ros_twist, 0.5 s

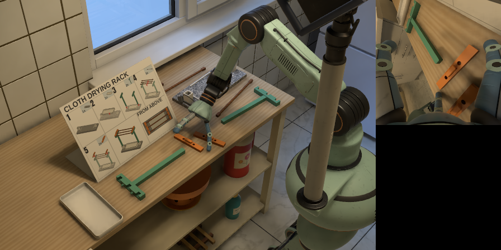R 481 162 46, -7 78 -62, 6 -62 -78, 142, tips 0 -90 141, 82 48 140, -82 48 139. Base. Camera -418 1105 1289, 51 -54 -67, -73 -69 0

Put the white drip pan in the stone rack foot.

twist: {linear: {x: -0.021, y: 0.089, z: 0.093}, angular: {x: -0.06, y: -0.31, z: 0.62}}
gripper: {position: 0.142}
thumb: {thumb_x: 0.000, thumb_y: -0.008, thumb_z: -0.006}
index: {index_x: 0.000, index_y: -0.014, index_z: 0.002}
middle: {middle_x: 0.001, middle_y: -0.015, middle_z: 0.003}
cmd_vel: {linear: {x: 0.000, y: 0.000}, angular: {z: 0.000}}
